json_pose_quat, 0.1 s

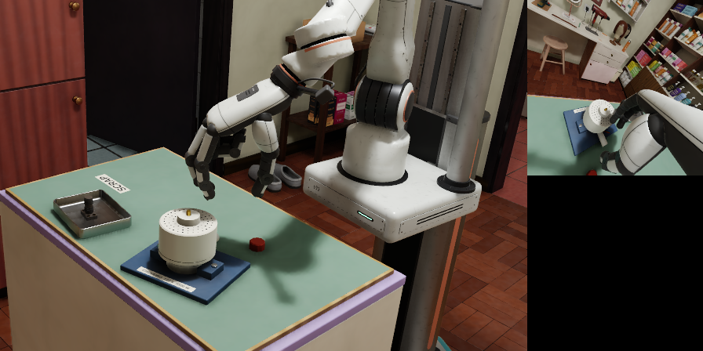R 578 131 154, 1 0 -100, 86 -51 1, 63, tips 21 23 177, 34 108 178, 9 107 178, -14 57 93, -30 55 85. Base. Camera 1233 981 671, -59 -69 -42, -78 62 8
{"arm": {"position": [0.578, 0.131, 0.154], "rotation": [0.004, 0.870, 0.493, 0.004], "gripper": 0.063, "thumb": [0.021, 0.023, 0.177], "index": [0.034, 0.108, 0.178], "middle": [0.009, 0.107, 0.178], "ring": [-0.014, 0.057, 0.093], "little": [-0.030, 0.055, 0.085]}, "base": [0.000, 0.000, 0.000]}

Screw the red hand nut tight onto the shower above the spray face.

{"arm": {"position": [0.544, 0.133, 0.120], "rotation": [0.000, 0.885, 0.467, 0.000], "gripper": 0.048, "thumb": [0.021, 0.032, 0.177], "index": [0.034, 0.101, 0.178], "middle": [0.009, 0.102, 0.178], "ring": [-0.014, 0.057, 0.094], "little": [-0.030, 0.056, 0.084]}}
